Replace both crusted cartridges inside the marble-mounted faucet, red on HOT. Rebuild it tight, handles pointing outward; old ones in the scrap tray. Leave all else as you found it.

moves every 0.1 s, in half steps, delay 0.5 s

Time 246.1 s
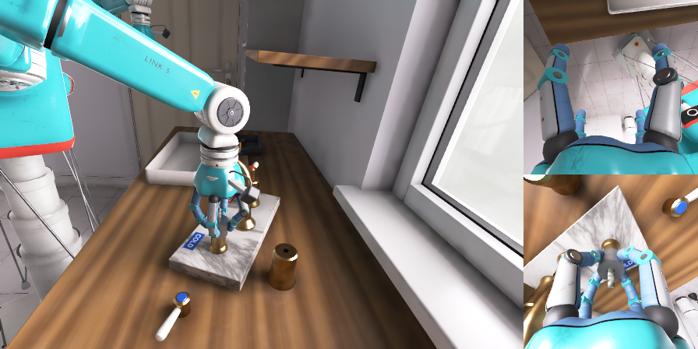C526 R488571348499600500400499500028t500479623i521500623m500521622r479500622e430485318 L395517506500600500567501425126t500573623i573500623m500427623r427500623e334476542

R500494500500502500500t500522487i469500480m500470481r530500481
R500498500500504500500t500508496i488500495m500488495r512500495
R500498500500512500500t500499500i501500500m500501500r499500500
R500498500500520500500t500498500i502500500m500502500r498500500
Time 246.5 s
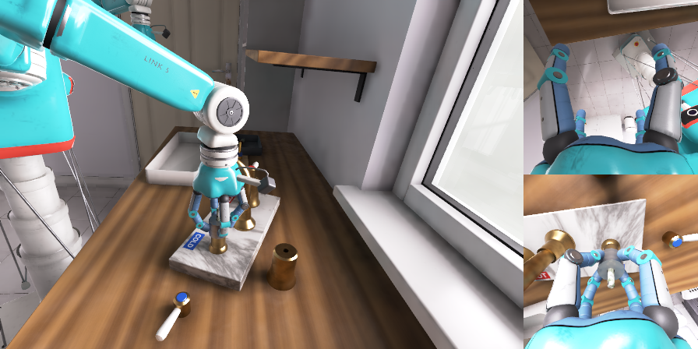C526 R488571348500600500407500464028t500479623i521500623m500521622r479500622e430485318 L395517506500600500567501425126t500573623i573500623m500427623r427500623e334476542

R499498498500536500500t500497500i503500500m500503500r497500500
R497498500500556500500t500496500i503500500m500503500r497500500
R497498500500580500500t500495500i505500500m500504500r495500500e498504497
R497500500502600499500
R499500498502608499500
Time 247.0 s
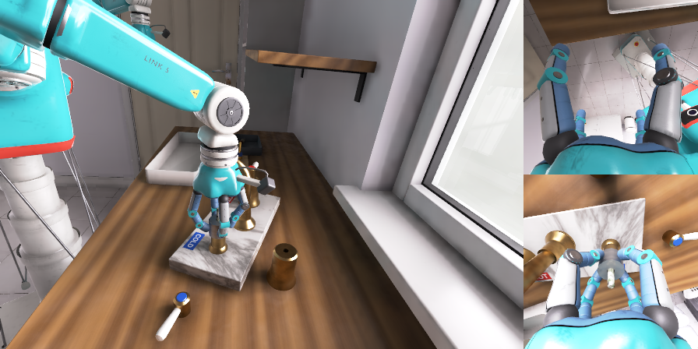C526 R488571348500600500406500467031t500478623i522500623m500522623r478500623e430485318 L394517506500600500567501425126t500573623i573500623m500427623r427500623e334476542

R499498498500606500500t500504500i495500500m500496500r504500500
R500496500500588500500t500509500i491500500m500491500r509500500
R499498498500566500500t500507498i488500496m500489496r511500496
R499498498500536500500t500502500i497500500m500498500r502500500
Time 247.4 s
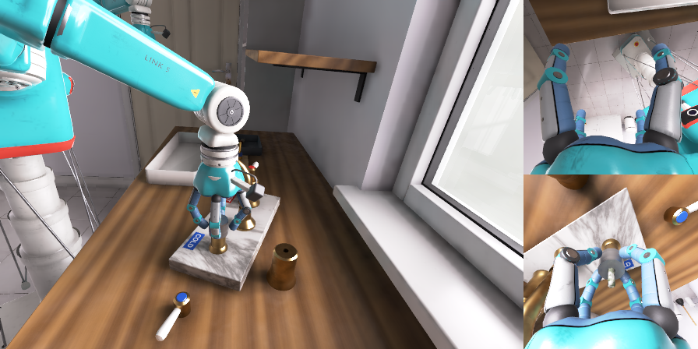C526 R488571348500600500400500508039t500474623i526500623m500526623r474500623e430486318 L394517506500600500567501425126t500573623i573500623m500427623r427500623e334476542

Rt500506498i490500496m500491497r508500497
R500492500t500517492i475500487m500476488r523500488
R497490500500496500500t500526484i463500474m500463475r536500476
R498490501500470500500t500528482i461500470m500461471r538500472
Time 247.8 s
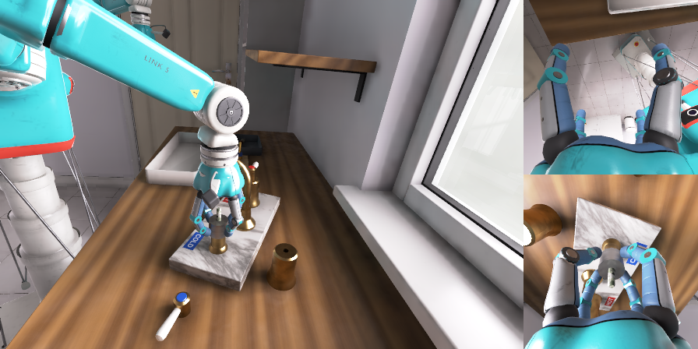C526 R488571348500600500433500575036t500476623i525500624m500525623r475500623e430485318 L394517506500600500567501425126t500573623i573500623m500427623r427500623e334476542

R498490501500440500500i462500471m500462472r537500473
R497490500500416500500
R499490498500400500500e496506495
R497490500500392500500
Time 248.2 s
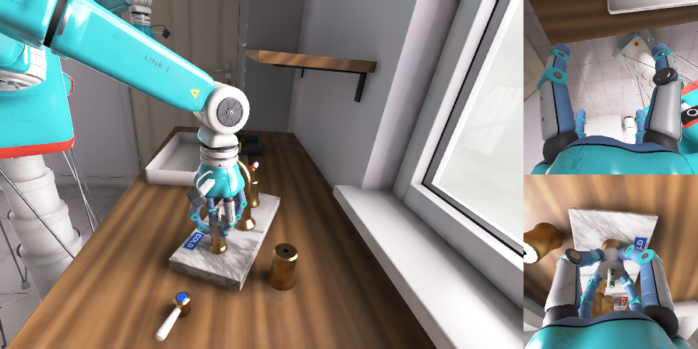C526 R488571348500600500446500584030t500479623i522500623m500522623r478500622e430485318 L394517506500600500567501425126t500573623i573500623m500427623r427500623e334476542

R499496498500392500500
R499500498498406501500
R500498500500426500500
R498498501500458500500
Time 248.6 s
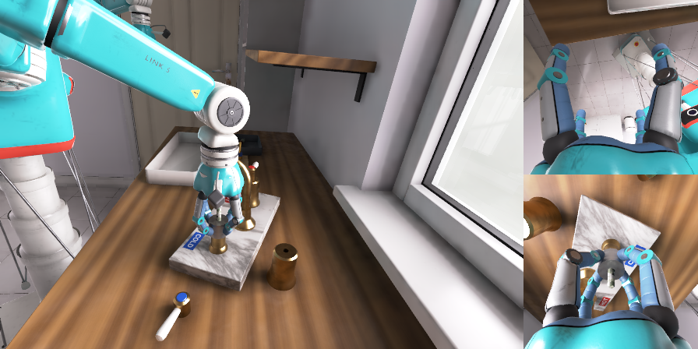C526 R488571348500600500417500556028t500480622i521500623m500521622r480500622e430485318 L395517506500600500567501425126t500573623i573500623m500427623r427500623e334476542

Rt500522488i468500479m500468480r530500481
R499496498t500519490i471500483m500472483r527500484
R499496498
hold
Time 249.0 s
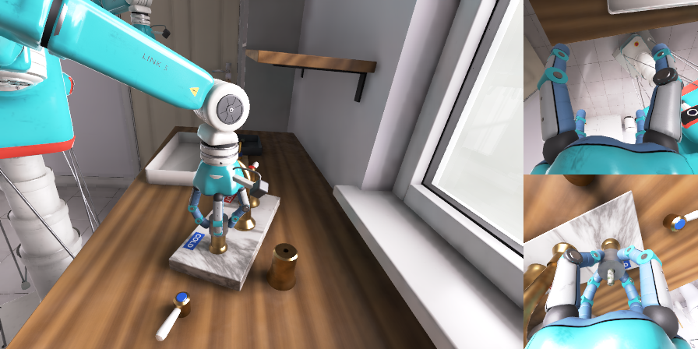C526 R488570348500600500402500482028t500480622i521500623m500521622r479500622e429486317 L395517506500600500567501425126t500573623i573500623m500427623r427500623e334476542

hold
R499482498t500517492i474500486m500475486r524500487
R499466498t500515493i477500488m500477488r521500489
R497454500t500514494i478500490m500479490r519500491
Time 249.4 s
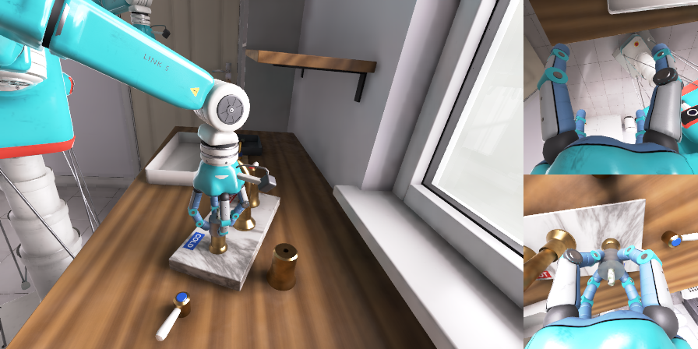C526 R488570348500600500407500464029t500479622i521500623m500521623r479500622e429486317 L394517506500600500567501425126t500573623i573500623m500427623r427500623e334476542

R497446500t500515493i477500488m500478489r521500490
R500442500t500516492i476500487m500477488r522500489
R496446501t500517491i474500485m500475486r524500487
R471464508500510500500t500516492i475500487m500476487r523500488e475504484
R442488518500520500500e461506477
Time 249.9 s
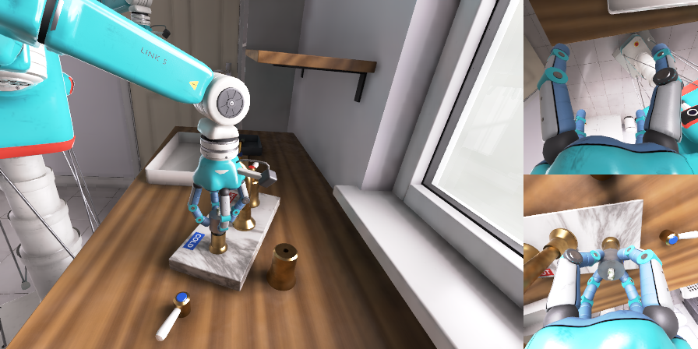C526 R488567348500600500407500464029t500479622i521500623m500521623r479500622e428485317 L394517506500600500567501425126t500573623i573500623m500427623r427500623e334476542

R423520522500524500500
R417548525500526500500i477500488m500477488r522500489
R416562526500528500500
R417566525501526502500
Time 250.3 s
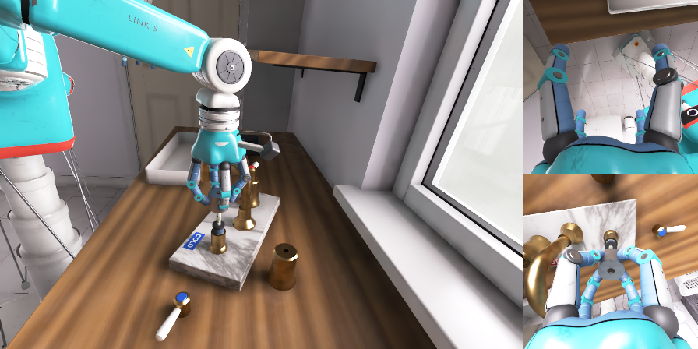C526 R488556348500600500407500464029t500479622i521500623m500522623r479500622e425484315 L394517506500600500567501425126t500573623i573500623m500427623r427500623e334476542

R422570524501524502500
R432574521500522500500e510502503
R457572514502514499500
R481564505502508499500
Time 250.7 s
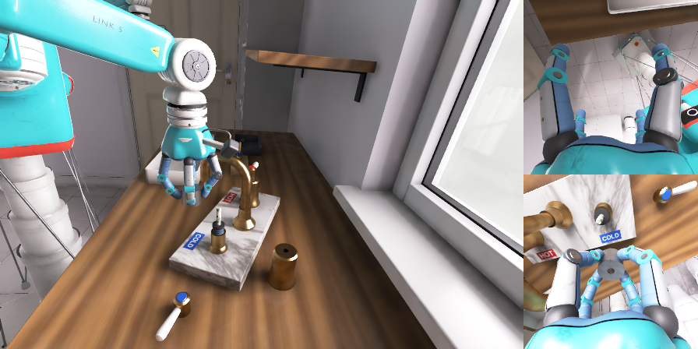C526 R472560353500600499402500481029t500479622i521500623m500522623r479500622e416485311 L394517506500600500567501425126t500573623i573500623m500427623r427500623e334476542

R493546501
R497528500t500511495i482500492m500483492r516500493
Rt500504499i494500498m500494498r506500498
Rt500499500i501500500m500501500r499500500
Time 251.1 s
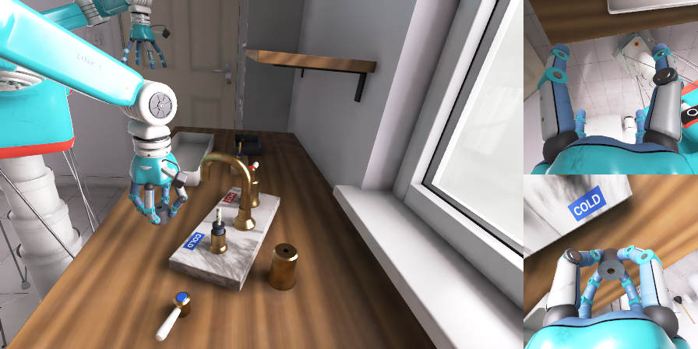C526 R455576358500600499400500499029t500479622i522500623m500522623r479500622e415484311 L394517506500600500567501425126t500573623i573500623m500427623r427500623e334476542

Rt500498500i502500500m500502500r498500500
Rt500497500i503500500m500503500r497500500
Rt500496500i504500500m500504500r496500500
Rt500489500i511500500m500511500r489500500
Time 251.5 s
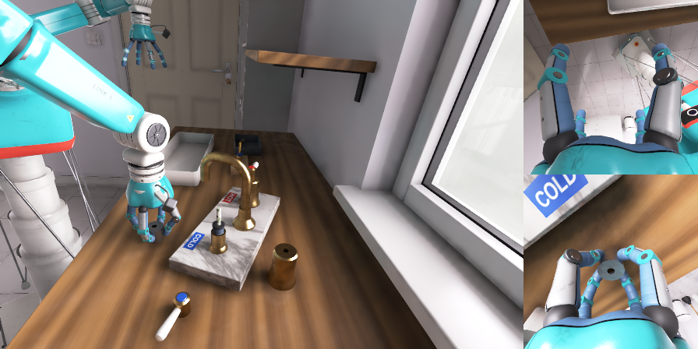C526 R453587359500600500400500503029t500479622i522500623m500522623r479500622e422485313 L395517506500600500567501425126t500573623i573500623m500427623r427500623e334476542

Rm500509500
Ri507500500m500507500
hold
hold
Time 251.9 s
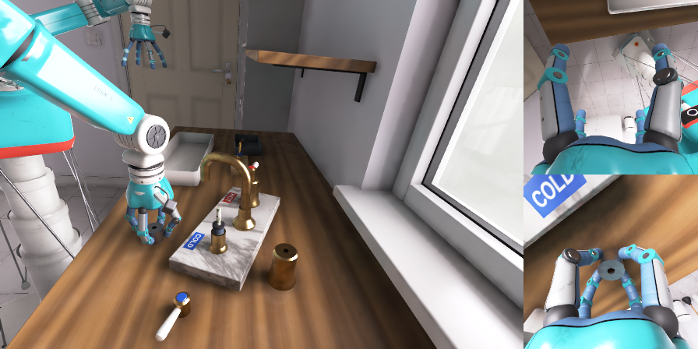C526 R453587359500600500400500503035t500476623i524500623m500524623r476500623e422485313 L394517506500600500567501425126t500573623i573500623m500427623r427500623e334476542

hold
R500474500
R503446498t500504500i495500500m500496500r504500500
R515428493500498500500t500512500i487500500m500488500r512500500e457498481
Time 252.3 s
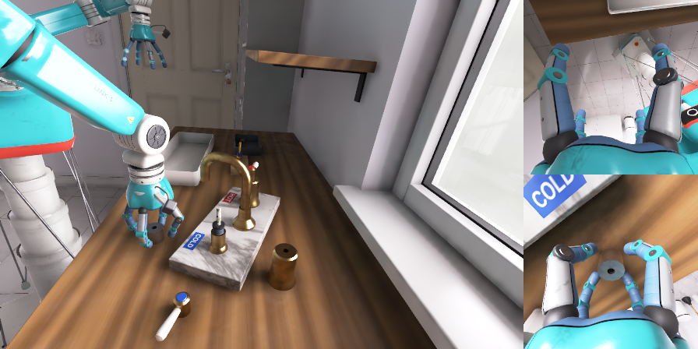C526 R453587359500600500400500503054t500466623i534500624m500533623r467500623e422485314 L394517506500600500567501425126t500573623i573500623m500427623r427500623e334476542

R534422488500494500500m500488500e465502485
R558424482500492500500i494500499m500492500r510500500e485504494
R574430477500490500500t500505500i495500499m500494500r505500500e507506502
R581436474500488500500t500502500i495500499m500496499r503500499
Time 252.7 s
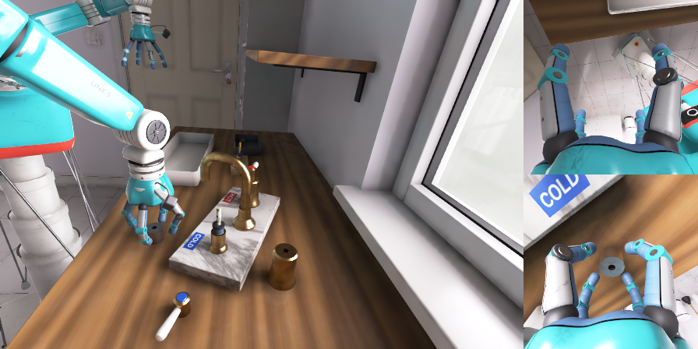C526 R453584359500600500400500503056t500466623i534500624m500534623r466500623e421484313 L395517506500600500567501425126t500573623i573500623m500427623r427500623e334476542

R583440473500488500500t500507497i488500496m500489496r509500496
R583448473500490500500t500502499i497500499m500496498r504500499
R577458475500490500500t500506497i492500496m500490496r510500496
R556484481500492500500t500497502i505500502m500504502r496500502
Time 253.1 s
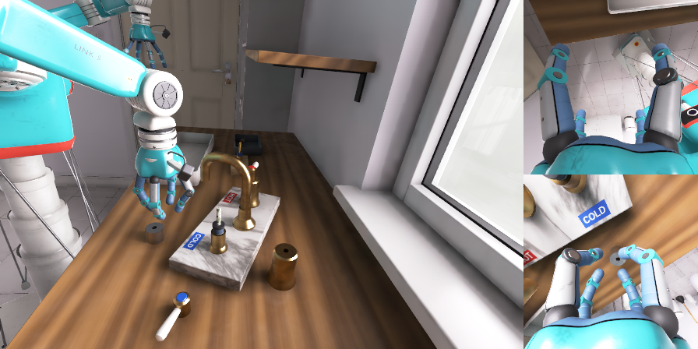C526 R463568356500600500400500498033t500477623i523500623m500524623r477500623e414484310 L394517506500600500567501425126t500573623i573500623m500427623r427500623e334476542

R533508490499494498500
R513512494499498498500r494500503
hold
hold
